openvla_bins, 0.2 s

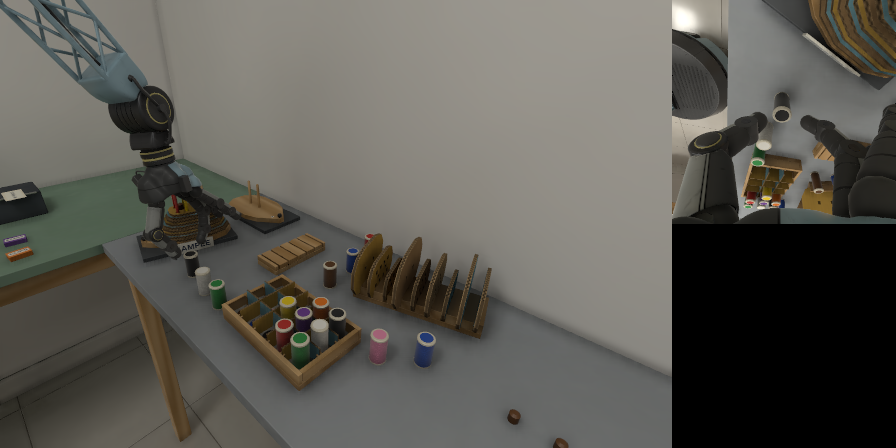R -325 38 773, 13 90 41, 49 -42 76, 45, tips 0 -35 176, 30 125 157, 0 33 178, -30 125 157. Base. Camera 477, 2 -89 -45

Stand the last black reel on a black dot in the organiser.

128 137 131 128 128 128 58 128 130 128 128 128 128 128 127 128 128 128 128 128 128 128
